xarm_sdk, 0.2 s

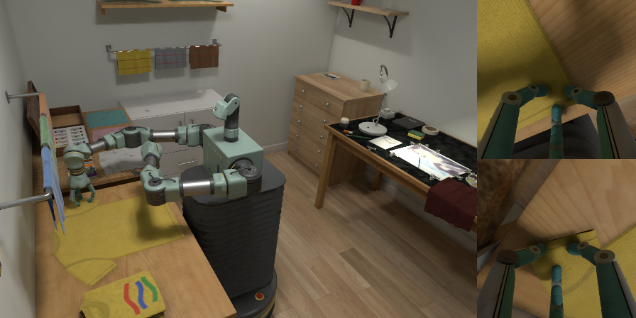R 660 -239 816, 2 0 -100, -22 97 -1, 38, tips 0 -26 147, 24 14 146, -24 14 147. L 342 -154 816, 0 0 -100, -1 -100 0, 32, tips 0 24 146, 21 -12 147, -21 -12 147. Base. Camera 642 1219 1822, -41 -76 -50, -89 45 4
right.set_servo_cartesian([660.0, -239.4, 816.3, -179.6, 1.3, -167.1])
right.set_gripper_position(229)
right.move_thumb(0.0, -26.2, 146.7)
right.move_index(24.1, 14.0, 146.4)
right.move_middle(-23.5, 13.8, 146.5)
left.set_servo_cartesian([341.7, -154.2, 816.2, -179.9, 0.0, -0.8])
left.set_gripper_position(190)
left.move_thumb(0.0, 23.6, 146.4)
left.move_index(20.8, -12.0, 146.6)
left.move_middle(-20.8, -11.8, 146.5)
base.move(0.0, 0.0, 0.0)

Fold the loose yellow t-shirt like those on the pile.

right.set_servo_cartesian([660.0, -237.0, 812.6, -179.6, 1.3, -167.1])
right.set_gripper_position(180)
right.move_thumb(0.0, -21.2, 146.7)
right.move_index(20.1, 12.0, 146.4)
right.move_middle(-19.5, 10.8, 146.5)
left.set_servo_cartesian([342.0, -152.9, 812.9, -179.9, 0.1, -0.8])
left.set_gripper_position(140)
left.move_thumb(0.0, 18.6, 146.4)
left.move_index(16.8, -9.0, 146.7)
left.move_middle(-16.8, -9.8, 146.5)
base.move(0.0, 0.1, 0.0)
